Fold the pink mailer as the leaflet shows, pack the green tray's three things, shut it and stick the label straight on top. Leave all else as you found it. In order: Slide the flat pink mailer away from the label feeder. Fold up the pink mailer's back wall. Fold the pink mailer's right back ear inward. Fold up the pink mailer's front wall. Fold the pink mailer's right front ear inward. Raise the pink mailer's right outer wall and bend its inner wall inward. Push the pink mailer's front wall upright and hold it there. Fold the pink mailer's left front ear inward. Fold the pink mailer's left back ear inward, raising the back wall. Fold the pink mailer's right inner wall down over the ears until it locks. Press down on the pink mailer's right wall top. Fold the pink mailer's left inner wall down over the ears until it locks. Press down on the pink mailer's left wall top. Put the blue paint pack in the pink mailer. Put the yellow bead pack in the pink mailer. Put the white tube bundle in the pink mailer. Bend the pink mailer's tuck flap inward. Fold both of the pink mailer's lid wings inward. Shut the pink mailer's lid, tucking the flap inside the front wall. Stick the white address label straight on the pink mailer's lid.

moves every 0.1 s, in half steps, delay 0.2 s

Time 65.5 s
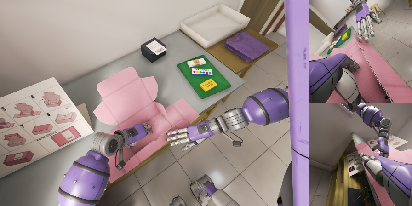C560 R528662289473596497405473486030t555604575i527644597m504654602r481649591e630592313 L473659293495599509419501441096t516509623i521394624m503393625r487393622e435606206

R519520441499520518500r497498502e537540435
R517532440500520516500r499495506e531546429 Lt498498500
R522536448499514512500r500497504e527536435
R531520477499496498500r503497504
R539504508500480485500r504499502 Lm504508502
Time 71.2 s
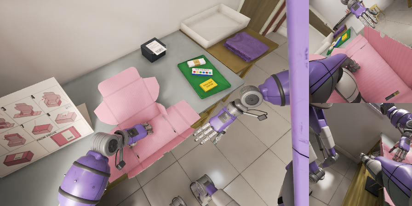C560 R560662301500600500415499448030t555604575i527644597m504654602r482645597e639573309 L473659293495599509419502442096t515509623i521394624m504394625r487393622e435606206

Re504512493 Lt502499500m501508502
hold
Re504506493
hold
hold
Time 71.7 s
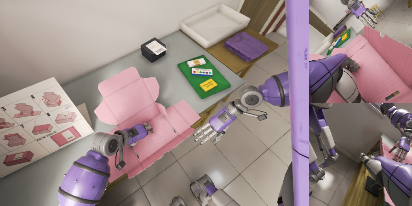C560 R560662301500600500415499448030t555604575i527644597m504654602r482645597e641575307 L473659293495599509419502442096t515509623i521394624m504394625r487393622e435607206

Re502510494
Lt503499500
Re504510493
hold
Re504510493
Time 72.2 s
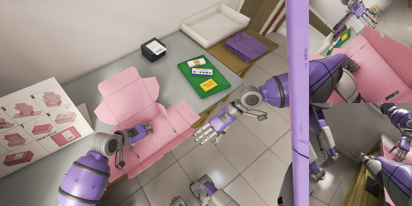C560 R560662301500600500415500448030t555604575i527644597m504654602r482645597e641577306 L473659293495599509419502442096t516509623i521394624m504394625r487393622e435606206

hold
Re504510493 Lt502498501
hold
Re504512493
Re504514491
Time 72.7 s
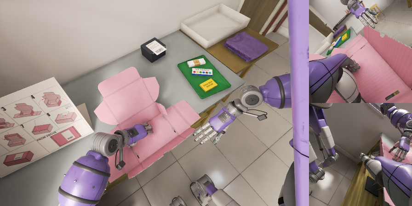C560 R560662301500600500415499448030t555604575i527644597m504654602r482645597e642580304 L473659293495599509419502442096t516509623i521394624m504394625r487393622e435606206

Re505516489
Re505518487
Re506522485 Lt502499500
Re506524483
Re506534477
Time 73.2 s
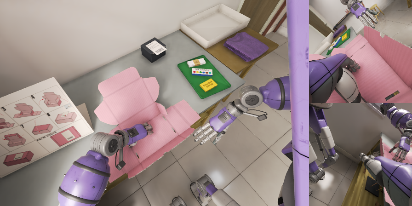C560 R560662301500600500415499448030t555604575i527644597m504654602r482645597e644583302 L473659293495599509419501442096t516509623i521394624m504394625r487393622e435606206

Re506544470
R497502505e501548471
R488508515502498499500e490552483 Lt502498500
R476508527502496499500
R464498542500498500500
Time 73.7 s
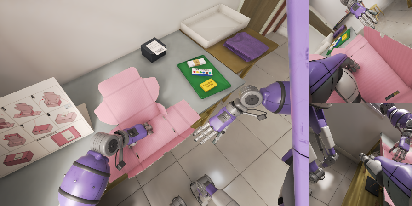C560 R559662302500600500415500448030t555604575i527644597m504654602r482645597e645593295 L473659293495599509419502442096t515509623i521394624m504394625r487393622e435606206

R453490552
R448492551
R444494550
R444496550 Lm502508502
R444490541501498496500r498501499
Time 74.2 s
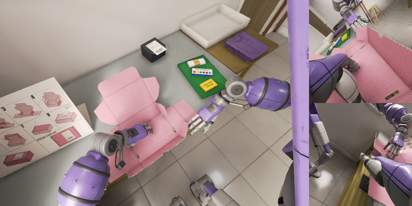C560 R548662313500600500416500446030t555604575i527644597m504654602r484644598e635607298 L473659293495599509419502442096t516509622i521394624m504393625r487393622e435606206

R446472523504496486500m500497503
R450458503506494479500m499497503
R451456481506496477500m499500499r501500500
R455462466504498476500m500504495
R462474457500498475500
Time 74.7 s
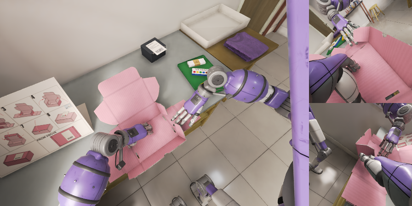C560 R535655320511599503418511444028t555604575i527643598m504650606r482645597e617615308 L473659293495599509419502442096t516509622i521394624m504393625r487393622e435606206

R465486450499498479500
R477502446497500487500
R487508453498500493500i500501498 Lm501509503
R494508474
R501490496499500504500
